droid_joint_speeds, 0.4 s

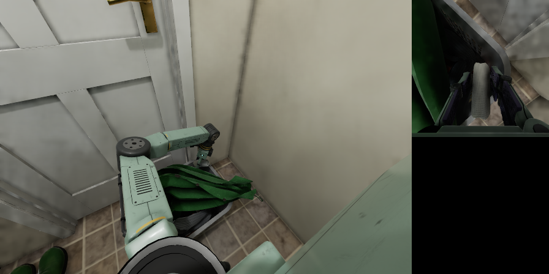R joints -6 85 109 87 102 84 -130, 694 -263 315, 10 25 -96, 73 -68 -10, 41. Torso joints 295. Head -30 44. Camera 227 -41 1028, 62 -36 -69, -50 -87 0

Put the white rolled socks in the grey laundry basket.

[-0.01, -0.18, 0.13, -0.16, 0.11, -0.18, 0.08, 0.74, 0.000, 0.00, 0.00]
